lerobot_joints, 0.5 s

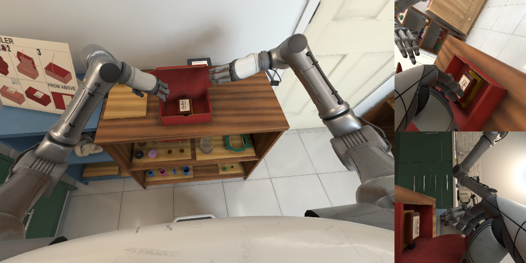R joints 31 41 -15 101 110 -69 -108, 643 -139 187, 53 63 -56, -60 75 28, 59, tips 12 13 134, 25 88 136, 6 88 135, -11 89 131. L joints 34 30 -24 112 63 -85 -55, 623 125 124, 37 0 -93, 16 99 6, 70, tips 12 -8 134, 25 -93 135, 6 -94 135, -12 -94 131. Torso joints 753. Base. Camera 125 -7 637, 53 -5 -85, -9 -100 0
{"right_j1.pos": 31.2, "right_j2.pos": 40.8, "right_j3.pos": -15.1, "right_j4.pos": 100.5, "right_j5.pos": 110.0, "right_j6.pos": -68.7, "right_j7.pos": -107.8, "right_grip.pos": 57, "right_thumb_x.pos": 12.4, "right_thumb_y.pos": 12.9, "right_thumb_z.pos": 134.2, "right_index_x.pos": 24.7, "right_index_y.pos": 88.4, "right_index_z.pos": 135.8, "right_middle_x.pos": 6.2, "right_middle_y.pos": 88.3, "right_middle_z.pos": 135.4, "right_ring_x.pos": -11.2, "right_ring_y.pos": 89.1, "right_ring_z.pos": 131.3, "left_j1.pos": 33.5, "left_j2.pos": 30.4, "left_j3.pos": -24.0, "left_j4.pos": 111.8, "left_j5.pos": 63.2, "left_j6.pos": -85.5, "left_j7.pos": -54.6, "left_grip.pos": 67, "left_thumb_x.pos": 11.6, "left_thumb_y.pos": -7.7, "left_thumb_z.pos": 133.9, "left_index_x.pos": 25.3, "left_index_y.pos": -93.2, "left_index_z.pos": 135.3, "left_middle_x.pos": 6.4, "left_middle_y.pos": -94.1, "left_middle_z.pos": 135.0, "left_ring_x.pos": -11.5, "left_ring_y.pos": -94.2, "left_ring_z.pos": 131.2, "t1.pos": 752.7, "forward.pos": 0.0, "left.pos": 0.0, "turn_left.pos": 0.0}

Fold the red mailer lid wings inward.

{"right_j1.pos": 34.1, "right_j2.pos": 40.9, "right_j3.pos": -17.1, "right_j4.pos": 96.5, "right_j5.pos": 108.6, "right_j6.pos": -72.3, "right_j7.pos": -111.2, "right_grip.pos": 57, "right_thumb_x.pos": 12.2, "right_thumb_y.pos": 12.9, "right_thumb_z.pos": 134.3, "right_index_x.pos": 24.7, "right_index_y.pos": 88.5, "right_index_z.pos": 135.8, "right_middle_x.pos": 6.7, "right_middle_y.pos": 87.5, "right_middle_z.pos": 134.8, "right_ring_x.pos": -11.2, "right_ring_y.pos": 89.5, "right_ring_z.pos": 131.3, "left_j1.pos": 31.9, "left_j2.pos": 33.1, "left_j3.pos": -16.3, "left_j4.pos": 106.7, "left_j5.pos": 80.3, "left_j6.pos": -79.6, "left_j7.pos": -82.0, "left_grip.pos": 67, "left_thumb_x.pos": 11.6, "left_thumb_y.pos": -7.3, "left_thumb_z.pos": 133.7, "left_index_x.pos": 25.3, "left_index_y.pos": -93.2, "left_index_z.pos": 135.3, "left_middle_x.pos": 6.3, "left_middle_y.pos": -94.1, "left_middle_z.pos": 135.0, "left_ring_x.pos": -11.5, "left_ring_y.pos": -94.3, "left_ring_z.pos": 131.2, "t1.pos": 752.7, "forward.pos": -0.1, "left.pos": 0.1, "turn_left.pos": 0.0}
